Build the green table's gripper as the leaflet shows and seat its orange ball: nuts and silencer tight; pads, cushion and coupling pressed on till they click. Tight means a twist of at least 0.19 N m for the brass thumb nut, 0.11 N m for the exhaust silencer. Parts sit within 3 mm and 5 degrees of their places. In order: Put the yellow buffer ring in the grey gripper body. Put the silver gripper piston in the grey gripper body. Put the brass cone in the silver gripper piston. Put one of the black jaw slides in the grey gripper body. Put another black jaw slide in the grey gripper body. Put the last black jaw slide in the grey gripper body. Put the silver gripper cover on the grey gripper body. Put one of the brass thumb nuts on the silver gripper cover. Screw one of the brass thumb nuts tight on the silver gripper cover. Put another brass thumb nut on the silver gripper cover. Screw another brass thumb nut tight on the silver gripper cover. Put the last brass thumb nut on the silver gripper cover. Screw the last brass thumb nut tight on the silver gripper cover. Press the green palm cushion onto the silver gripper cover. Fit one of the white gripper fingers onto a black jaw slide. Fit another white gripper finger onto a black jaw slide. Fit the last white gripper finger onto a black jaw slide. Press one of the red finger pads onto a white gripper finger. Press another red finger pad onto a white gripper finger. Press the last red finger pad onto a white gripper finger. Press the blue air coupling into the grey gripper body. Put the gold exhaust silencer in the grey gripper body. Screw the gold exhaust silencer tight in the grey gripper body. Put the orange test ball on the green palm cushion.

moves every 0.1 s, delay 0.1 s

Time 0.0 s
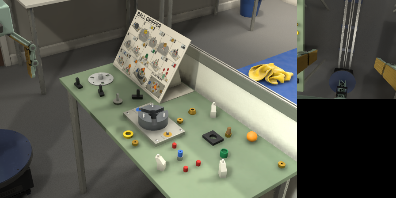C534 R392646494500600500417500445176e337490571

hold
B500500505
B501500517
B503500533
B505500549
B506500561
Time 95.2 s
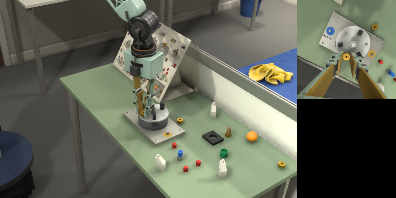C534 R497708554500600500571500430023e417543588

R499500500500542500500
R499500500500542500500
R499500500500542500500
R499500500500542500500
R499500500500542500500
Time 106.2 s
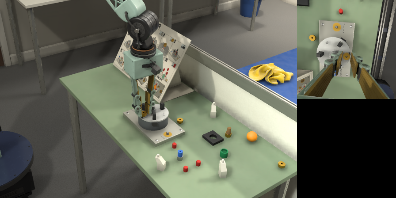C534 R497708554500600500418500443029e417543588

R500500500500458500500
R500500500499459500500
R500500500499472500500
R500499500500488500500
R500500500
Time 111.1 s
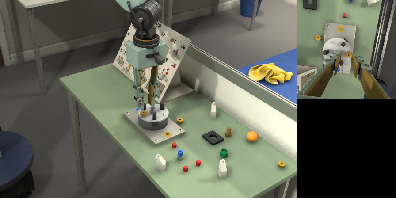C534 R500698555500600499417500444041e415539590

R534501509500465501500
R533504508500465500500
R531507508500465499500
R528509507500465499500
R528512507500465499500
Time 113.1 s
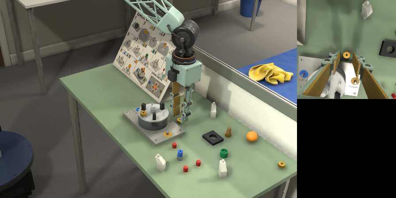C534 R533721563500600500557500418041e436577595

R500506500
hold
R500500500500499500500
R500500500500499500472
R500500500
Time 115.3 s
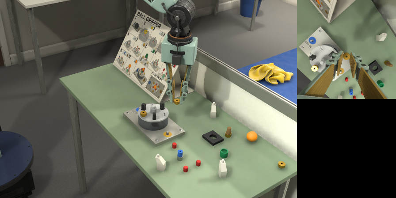C534 R528700565501600500598499482024e429559597

R481491506500467501500
R479494507500466501500
R479496506500466501500
R477499506500467502500
R476501507501467502500
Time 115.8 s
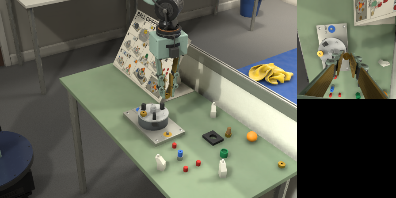C534 R518696568501600499590499543024e423546599

R475507508501467501500
R476512507500469501500
R482517505500478501500
R490518503500488502500
R497511501501495501500
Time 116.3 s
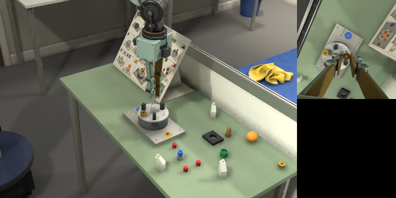C534 R506701571501600499555500584024e420540600

hold
R500499500500500500500
R500500500
hold
hold
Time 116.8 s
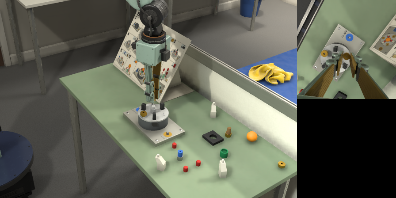C534 R505704572500600500551500586024e421542599

R500502500
R500503500
R500505500
R500504500
R500504500
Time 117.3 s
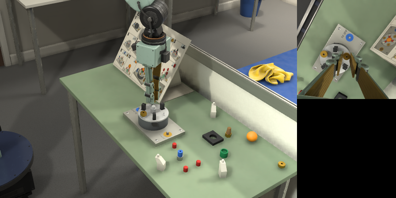C534 R505705572500600500551500586024e421543599

R500504500
R500505500
R500504500
R499502500
R499502500
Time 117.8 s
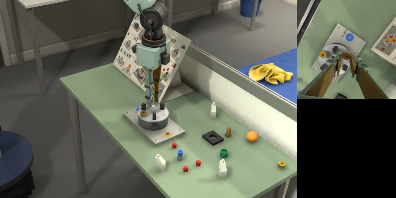C534 R506707572500600500551500586024e422544599

hold
R500500500500500500500
hold
hold
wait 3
R499500500500517500500
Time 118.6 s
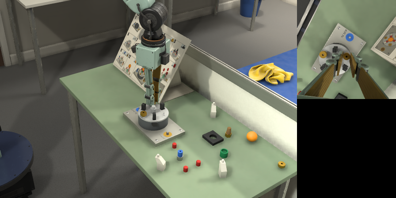C534 R506707572500600500551500586024e422544599

R499500500500535500500
R499500500501542500500
R499500500501542501500
R499500500501543500500
R499500500500543500500
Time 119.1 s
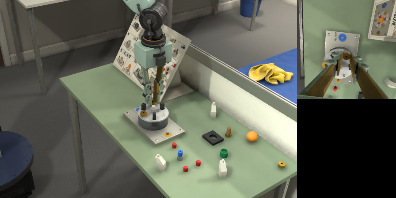C534 R505707572500600500589500546024e422544599

R499500500500542500500
R499500501500542501500
R499500500500542500500
R499500500500542500500
R500500500501542500500
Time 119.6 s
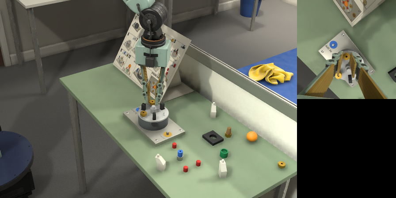C534 R505707572500600499596499471024e422543599

R500500500501543500500
R500500500500542500500
R500500500500542501500
R500500500500542501500
R500500500501542500500
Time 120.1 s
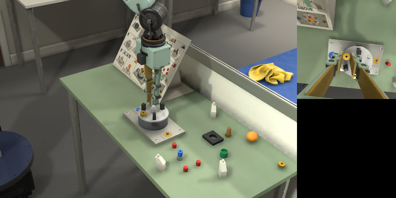C534 R505707572500600499547500412024e422544599

R500500500500542499500
R500500500500542499500
R500500500500542500500
R500500500500542500500
R500500500500542500500
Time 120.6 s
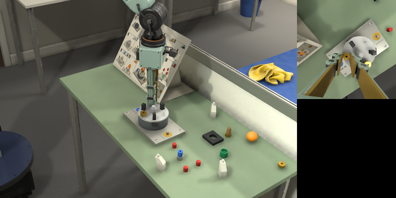C534 R505707572500600500472500404024e422544599

R500500500500542500500
R500500500501542500500
R500500500500542500500
R500500499500542500500
R500500500500542500500
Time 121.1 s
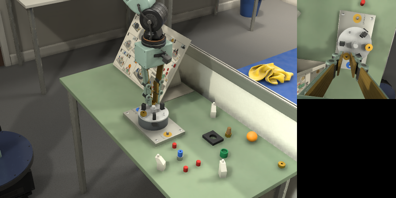C534 R505707572500600500413500451024e422544599

R499500499500542500500
R499500500500542500500
R499500500500542500500
R499500500500542500500
R499500500500542500500
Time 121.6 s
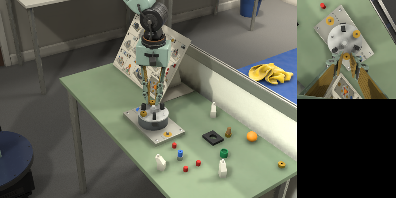C534 R505707572500600500404500527024e422544599

R499500499500542500500
R499500500500542500500
R499500500500542500500
R499500500500542500500
R499500500500542500500
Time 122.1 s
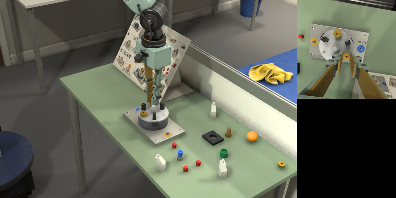C534 R506707572500600500450500587024e422544599

R499500500500542500500
R499500500500534500510
R499500500500517500506
hold
hold
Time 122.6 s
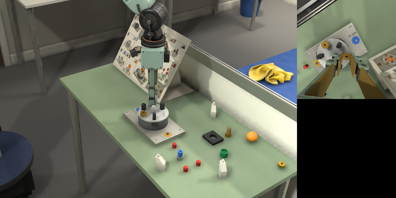C534 R505708572500600500510500600027e422544599

R500500500500490501500
R500500500500474501500
R500500500500462500500
R500500500500458500500
R500500500500458500500
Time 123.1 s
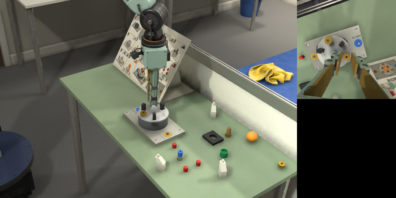C534 R505707572500600500478500597030e422544599

R500500500500458500500
R499500500500458500500
R500500500500458500500
R500500500500458500500
R500500500500458500500
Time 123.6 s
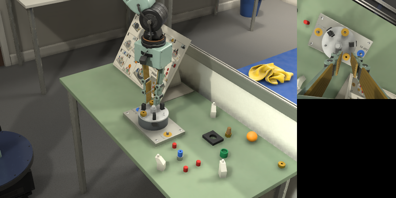C534 R505707572500600500416500554030e422544599

R500500500500458500500
R500500500500458500500
R500500500500458500500
R500499500500458500500
R500500500500458500500
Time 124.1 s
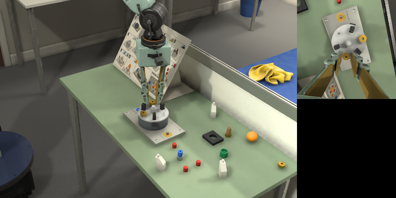C534 R505707572500600500402500479030e422544599

R500500500500458500500
R500500500500458500500
R500500500500458500500
R500500500500458500500
R501500500500458500500
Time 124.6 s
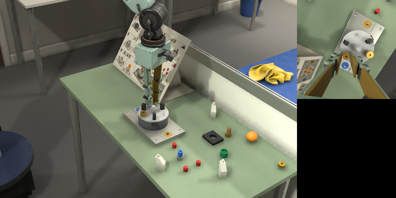C534 R505707572500600500445500416030e422544599

R501500500500458500500
R500500500500458500500
R499500500500458500500
R500500500500458500500
R500500500500458500500
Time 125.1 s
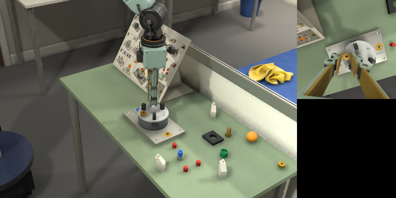C534 R505707572500600500520500402030e422544599

R500500500500458500500
R500500500500458500500
R500499500500458500500
R500500500500458500500
R500500500500458500500
